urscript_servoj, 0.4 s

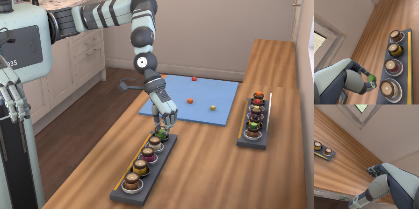R joints 151 43 51 109 64 -9 -28, 511 -235 285, 0 0 -100, 100 0 0, 81, tips 13 -10 103, 18 89 104, 3 90 105, -11 90 102. L joints 108 36 67 95 52 15 -41, 590 157 95, 0 -1 -100, -99 16 0, 10, tips 13 -23 105, 13 -54 106, 5 -37 57, -8 -35 51. Torso joints 753. Base. Camera 1221 -558 639, -61 66 -43, 74 67 0
servoj([2.6322, 0.7509, 0.8927, 1.9069, 1.1129, -0.1594, -0.4810]) # right
rq_move(0) # right
set_thumb([0.013, -0.010, 0.103]) # right
set_index([0.018, 0.089, 0.104]) # right
set_middle([0.003, 0.090, 0.105]) # right
set_ring([-0.011, 0.090, 0.102]) # right
servoj([1.8828, 0.6259, 1.1623, 1.6621, 0.9014, 0.2607, -0.7215]) # left
rq_move(224) # left
set_thumb([0.013, -0.023, 0.105]) # left
set_index([0.013, -0.054, 0.106]) # left
set_middle([0.005, -0.037, 0.057]) # left
set_ring([-0.008, -0.035, 0.051]) # left
set_torso([0.753])
set_base([0.000, 0.000, 0.0000])

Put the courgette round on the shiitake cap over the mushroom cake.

servoj([2.6321, 0.7524, 0.8926, 1.9096, 1.1124, -0.1580, -0.4797]) # right
servoj([1.8288, 0.3314, 1.1905, 1.4057, 0.8690, 0.1932, -0.7498]) # left
rq_move(255) # left
set_thumb([0.013, -0.028, 0.104]) # left
set_index([0.013, -0.048, 0.105]) # left
set_middle([0.005, -0.036, 0.058]) # left
set_base([0.000, 0.000, -0.0001])
